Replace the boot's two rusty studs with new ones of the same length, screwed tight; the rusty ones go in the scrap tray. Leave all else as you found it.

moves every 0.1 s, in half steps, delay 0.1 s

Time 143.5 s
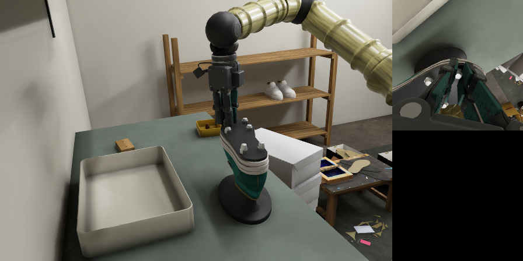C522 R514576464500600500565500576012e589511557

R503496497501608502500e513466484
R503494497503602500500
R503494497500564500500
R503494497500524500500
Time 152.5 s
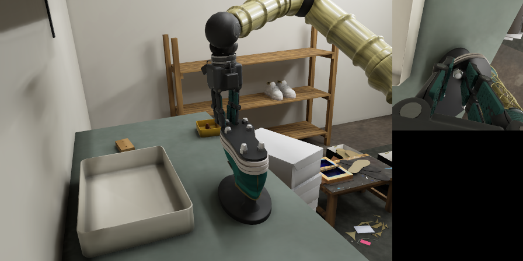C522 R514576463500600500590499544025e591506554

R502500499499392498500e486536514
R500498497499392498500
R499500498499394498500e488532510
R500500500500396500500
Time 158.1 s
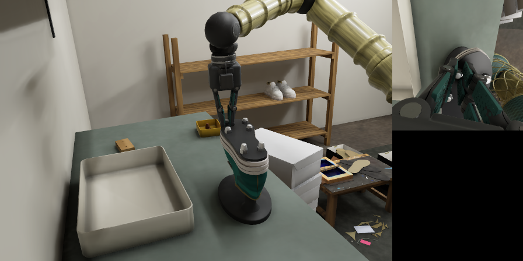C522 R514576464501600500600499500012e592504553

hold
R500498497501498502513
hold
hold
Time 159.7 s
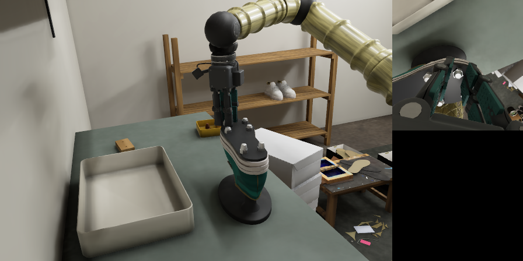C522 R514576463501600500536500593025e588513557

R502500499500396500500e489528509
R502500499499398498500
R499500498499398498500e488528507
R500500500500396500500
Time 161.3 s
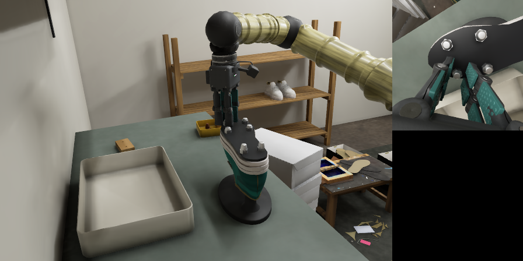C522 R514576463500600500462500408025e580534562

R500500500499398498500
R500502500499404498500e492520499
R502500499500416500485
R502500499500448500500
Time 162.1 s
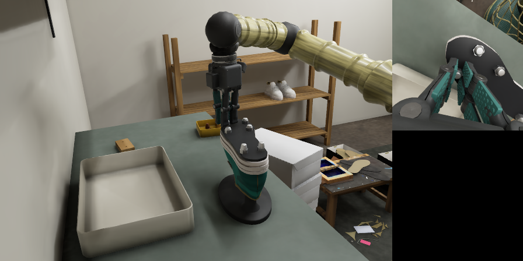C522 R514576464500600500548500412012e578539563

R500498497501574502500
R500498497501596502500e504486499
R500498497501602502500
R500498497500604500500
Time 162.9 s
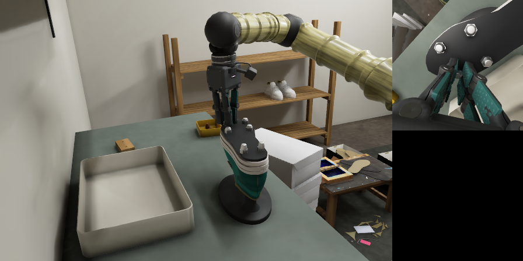C522 R514576464501600500426501433012e580532562

R500498497501604502500e509480498
R500498497501602502500
R500498497501602502500e507480496
R500498497501604502500
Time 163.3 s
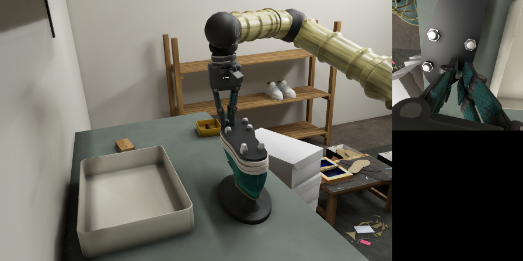C522 R514576464501600500400501504012e582528561

R500498497501604502500e509478495
R500498497501604502500
R500498497501602502500e509478495
R500498497501602502500
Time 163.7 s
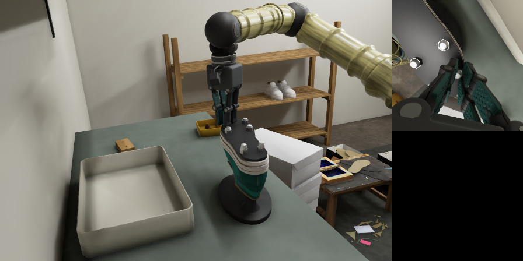C522 R514576464501600500432500573012e584523560

R500498497501604502500e509476492
R500498497501604502500
R500498497501604502500e509474492
R500498497501604502500
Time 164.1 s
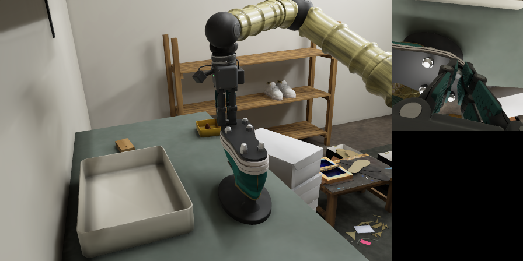C522 R514576464500600500502500600012e587518559

R500498497501606502500e510472490
R500498497501608502500
R500498497501608502500e511470488
R500498497501608502500
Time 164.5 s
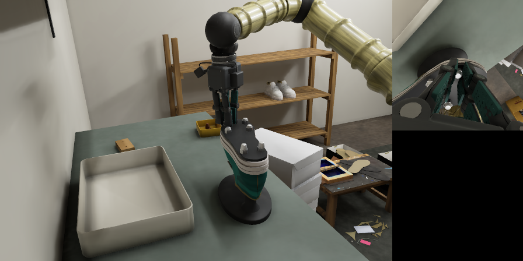C522 R514576464500600500573500568012e589511557

R499498498501608502500e514466486
R499498498501596502500
R499498498501558502500e506484492
hold
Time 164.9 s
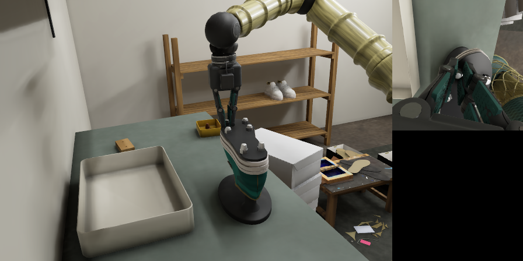C522 R514576464501600500600499501012e592504553

hold
R499498498500498500513
hold
hold
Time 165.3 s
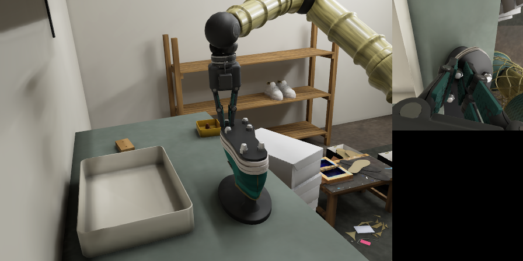C522 R514576464501600500600499498020e592504553

R502498499
hold
R502500499500472500500
R500500500500428500500e492524512
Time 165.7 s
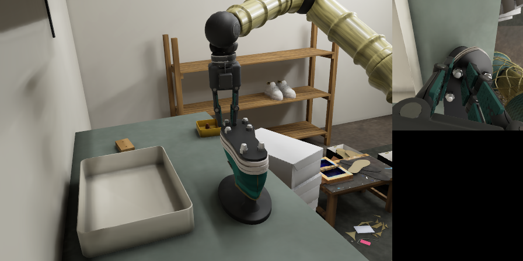C522 R514576463501600501600499501025e592504553

R500500500499400498500
R500500500499394498500e486536514
R499500498499392498500
R500500497499392498500e485534513
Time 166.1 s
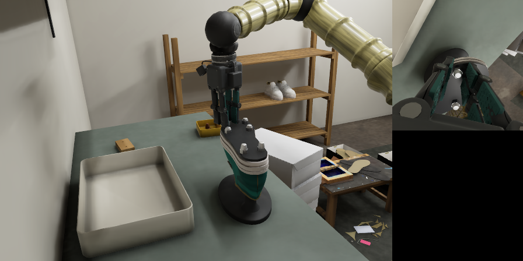C522 R514576464500600501574500567025e590510556

R502500499499392498500
R500500500499392498500e488530510
R500500500499394498500
R500500497500396500500e488528507
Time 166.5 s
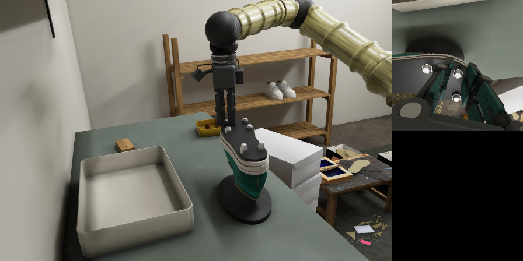C522 R514576464500600500503500600025e587516559

R500500497500398500500
R500500500499398498500e489526506
R500500500499398498500
R502500499499396498500e489526506
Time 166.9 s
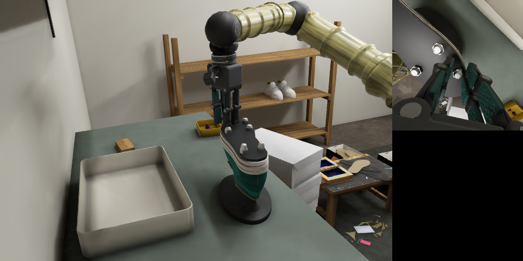C522 R514576463500600500432500574025e585522560

R502500499500396500500
R499500498500396500500e490524503
R500498497500396500500
R502500499500398497500e490522503
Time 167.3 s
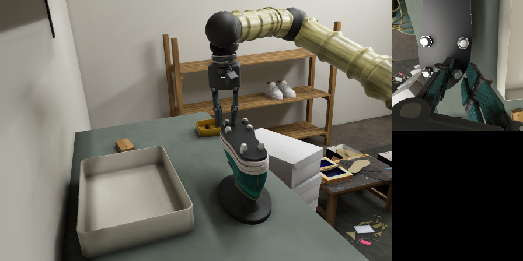C522 R514576463500600500400500504025e583527561

R502500499500398497500
R500500500499396498500e490524503
R500500500499396498500
R502500499499396498500e491522502
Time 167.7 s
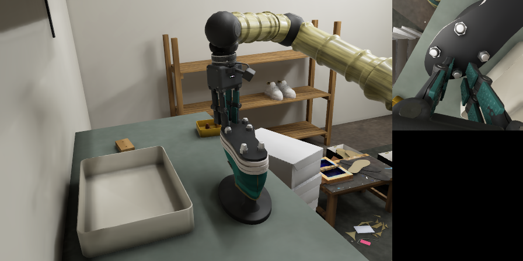C522 R514576464501600500426501433025e581532562

R500498497500398500500
R499500498500396500500e491520502
R500498500499398498500
R502502499499402498500e494518502
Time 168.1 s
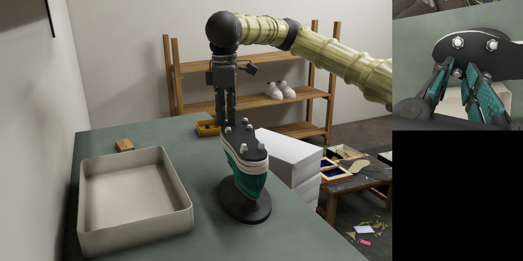C522 R514576463500600501494501400025e579536562

R502500499499410498475
R502500499500438500500e493518501
R500498500500474500500
R500500497500494500500
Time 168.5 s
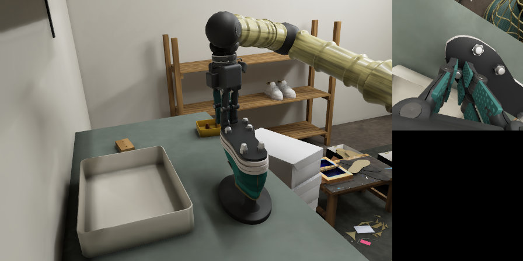C522 R514576464500600500548500412012e578540563

hold
R500500497500524500500
R500500497500562500500
R500500497500588500500e507482499
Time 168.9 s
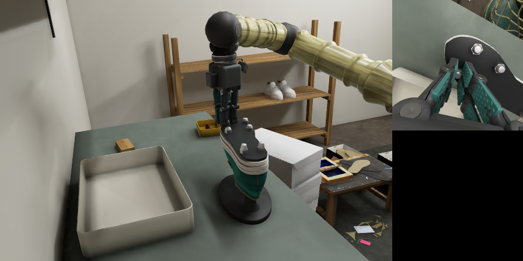C522 R514576464500600500537500407011e578539563

R500498497501600502500
R500498497501604502500e507482499
R500498497501602502500
R500498497501604502500e507484499
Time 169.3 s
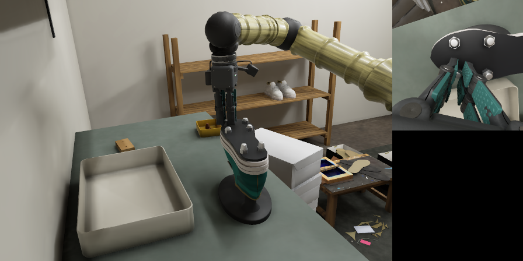C522 R514576464501600500463500407011e579535563

R500498497501604502500
R500498497501604502500
R500498497501604502500e507480496
R500498497501602502500
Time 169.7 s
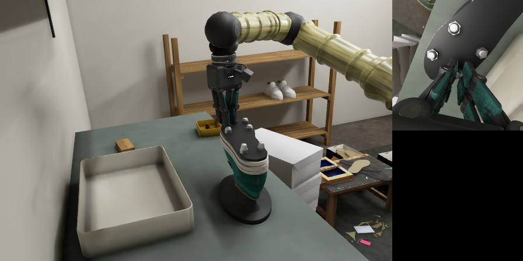C522 R514576464501600500408500460011e581531562

R500498497501604502500e508476494
R500498497504604502500e506478495
R500498497504604502500
R500498497501604502500e508476494
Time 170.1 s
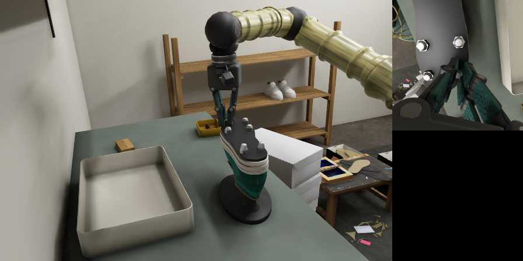C522 R514576464500600500407500536011e583527561

R500498497501604502500
R500498497501604502500e508478494
R500498497501602502500
R500498497501604502500e509474492
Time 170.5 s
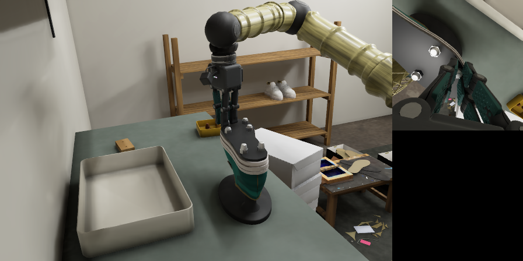C522 R514576464501600500459500591011e585521560

R500498497501604502500
R500498497501604502500e510474490
R500498497503604500500
R500498497503604500500e510472490
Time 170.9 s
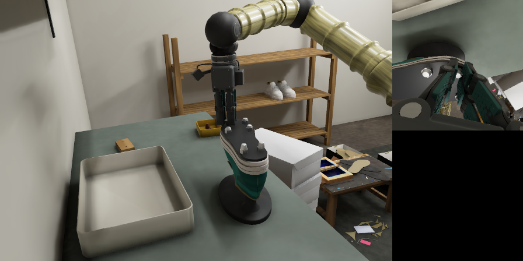C522 R514576464501600500536500593011e587516558

R500498497501604502500
R500498497501594502500e510472490
R500498497501576502500
R500498497501558502500e506482492
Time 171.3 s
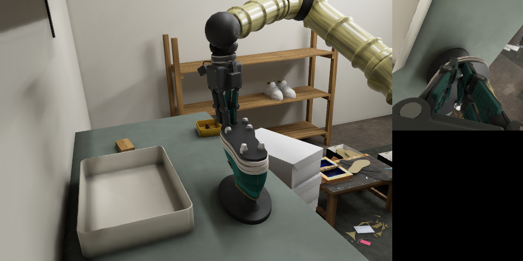C522 R514576464501600500589500546011e590510556

R500498497501542502500
R500498497501532502500
R500498497501528502500
R500498497501528502500e502494496
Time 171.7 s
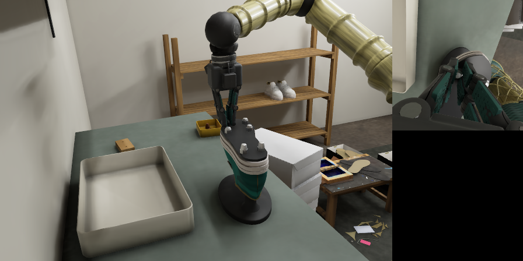C522 R514576464500600500598500518011e591506555

R500498497501530502500
R500498497500530500500
R500498497500530500500
R500498497500526500500
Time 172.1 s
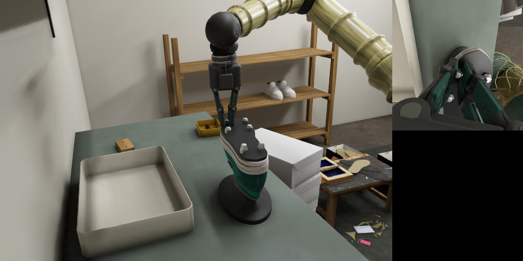C522 R514576464500600500600500497012e592504554

R500500497500490500500
hold
hold
hold
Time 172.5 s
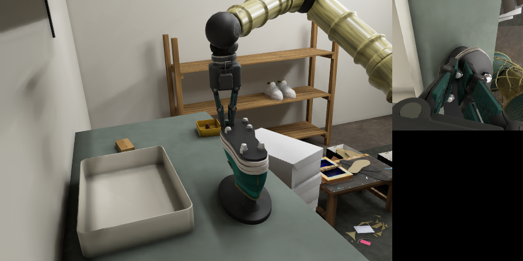C522 R514576464500600500600500498011e592503553

hold
R502500499500496500510
R502500499498494501508
Re498512507
R500496500
R499480498
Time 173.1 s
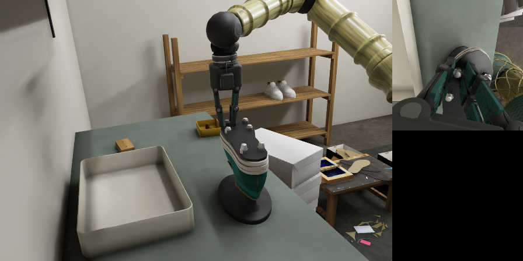C522 R514576463500600500600500501020e592504554

R504460499
R527448501500494500500
R552448506502488499540e539498519
R583460512500480500540e554514534
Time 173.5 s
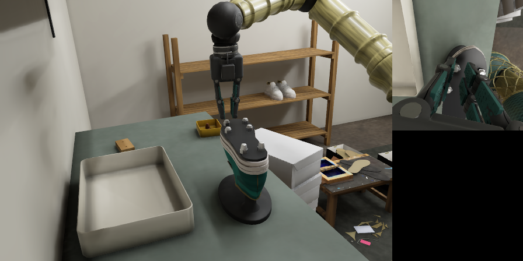C522 R516569464500600500600500503020e595502554

R604476516500474500540e565528547
R618492517500472497540e568536550
R618504517500472497540e566542549
R614510515500472497536e564546546
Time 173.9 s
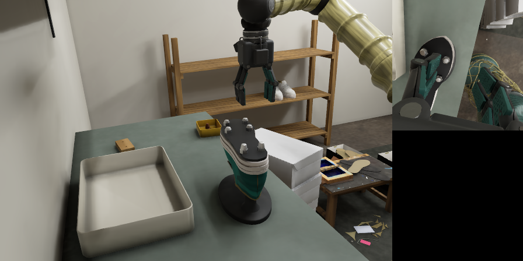C522 R538563466499600500598501520077e609508563

R608510515500472497500e557546541
R584508511500472497500e544540531
R560506507500472497500e531530521
R531504503500482497500e515518511
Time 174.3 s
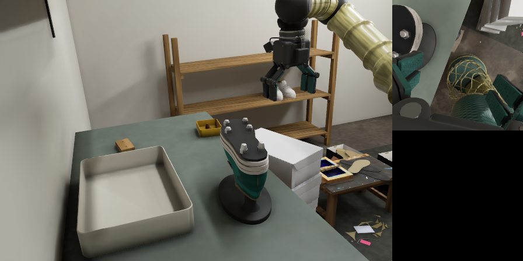C522 R560565469499600500592501540112e621517572

R510502500
hold
hold
hold
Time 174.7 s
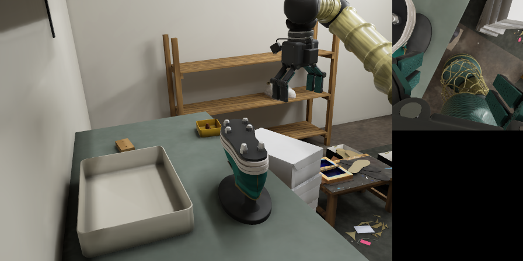C522 R564566469500600500588500547112e623520573

hold
hold
hold
hold
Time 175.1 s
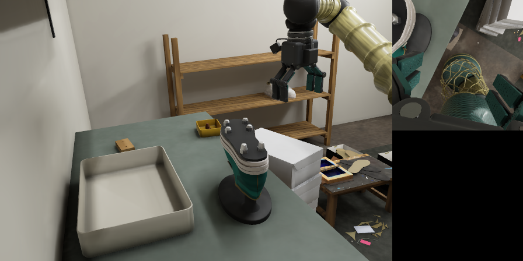C522 R564566469500600500588500547112e623519573

hold
hold
hold
hold
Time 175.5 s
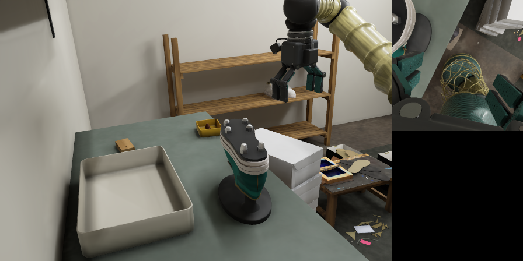C522 R564566469500600500588500547112e623519573

done
